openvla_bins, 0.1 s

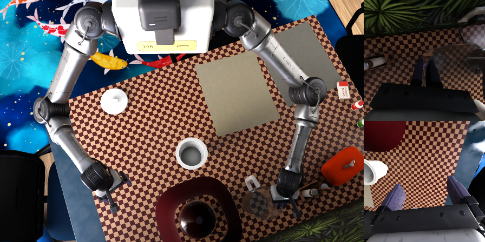R -247 256 1196, 22 42 88, -80 60 -9, 94. L 397 334 1280, 3 70 72, -100 6 -1, 11. Base. Camera 2297, 0 -27 -96

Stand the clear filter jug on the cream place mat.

128 128 128 128 128 128 255 128 128 128 128 128 128 0 128 128 128
